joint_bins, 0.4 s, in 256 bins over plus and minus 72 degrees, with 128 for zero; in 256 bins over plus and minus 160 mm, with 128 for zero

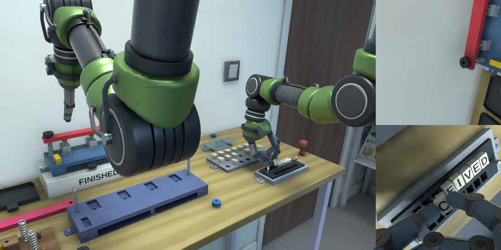R joints 13 0 88 12 -90 106, 409 -336 51, -31 -38 -87, -38 -79 48, 0, tips 0 -7 144, 12 17 146, -12 -22 98. L joints 0 9 113 0 -105 0, 636 221 302, 83 0 -55, -55 0 -83, 126, tips 0 75 145, 12 -74 147, -12 -74 147. Torso joints 842. Base. Camera -135 384 471, 77 -55 -34, -58 -82 2

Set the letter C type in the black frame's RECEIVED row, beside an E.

128 128 127 129 129 128 0 128 128 128 128 128 128 128 128 128 128 128 128 128 128 128 255 128 128 128 128 128 128 128 128 128 128 128 128 128
